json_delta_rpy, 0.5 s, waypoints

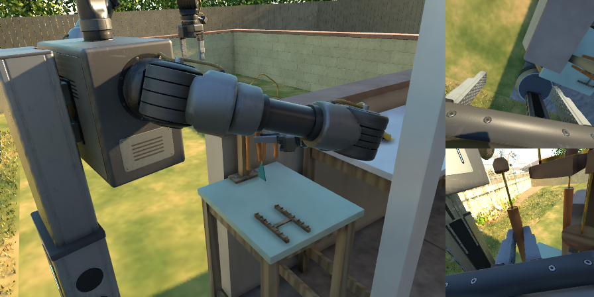R 462 -86 254, -54 83 -11, 84 54 3, 15. L 530 346 470, 0 0 -100, 0 -100 0, 110. Base. Camera -205 -739 631, 57 72 -40, 77 -64 -5

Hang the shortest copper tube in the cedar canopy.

{"right": {"position": {"x": 4.3, "y": 6.0, "z": 10.8}, "rotation": {"roll": 4.3, "pitch": 4.7, "yaw": -2.0}, "grip": 0.00}, "left": {"position": {"x": -0.1, "y": 0.1, "z": 0.0}}, "base": {"forward": 0.1, "left": 0.0, "turn_left": 0.0}}
